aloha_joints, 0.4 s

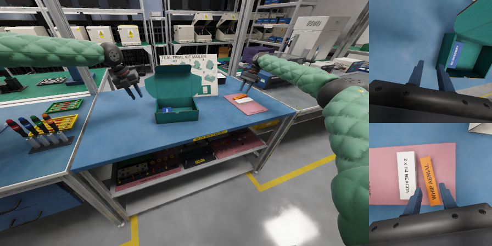R joints 94 47 -93 49 111 -97 -108, 952 -559 62, -13 32 -94, 93 38 0, 39. L joints 119 44 -116 105 111 -63 55, 789 148 150, 14 -26 -96, -1 -97 26, 30. Torso joints 466. Base. Head -8 38. Camera 149 -14 457, 77 -11 -62, -14 -99 0
[2.085, 0.760, -2.018, 1.838, 1.939, -1.105, 0.964, 0.28, 1.633, 0.812, -1.628, 0.861, 1.939, -1.696, -1.889, 0.36, 0.466, 0.000, 0.000, 0.000, -0.139, 0.663]

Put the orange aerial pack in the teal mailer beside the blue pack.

[2.085, 0.760, -2.018, 1.839, 1.939, -1.105, 0.964, 0.28, 1.594, 0.824, -1.615, 0.902, 1.930, -1.660, -1.874, 0.36, 0.466, 0.000, 0.000, 0.000, -0.138, 0.663]
